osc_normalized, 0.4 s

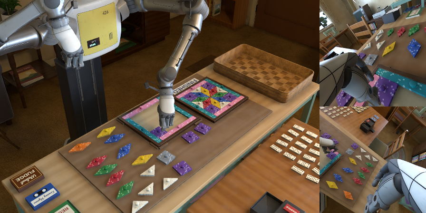R 444 -352 452, -37 0 -93, 93 0 -37, 11, tips 17 31 122, 18 70 123, 7 47 80, -10 44 71. L 590 -39 52, -2 -13 -99, -83 56 -6, 6, tips 17 -34 122, 18 -67 123, 7 -47 76, -11 -44 68. Base. Camera 1460 -905 1092, -57 56 -60, 70 71 0

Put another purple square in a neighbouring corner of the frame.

[0.002, 0.002, 0.000, 0.000, 0.000, 0.000, 0.79, 0.000, 0.000, 0.000, 0.000, 0.000, 0.000, 0.000, 0.000, 0.000, 0.000, 0.000, 0.000, 0.353, 0.253, 0.010, 0.022, -0.002, 0.127, 0.81, 0.000, 0.000, 0.000, 0.000, 0.000, 0.000, 0.001, 0.001, 0.014, 0.000, 0.001, 0.007, 0.000, 0.000, 0.000]
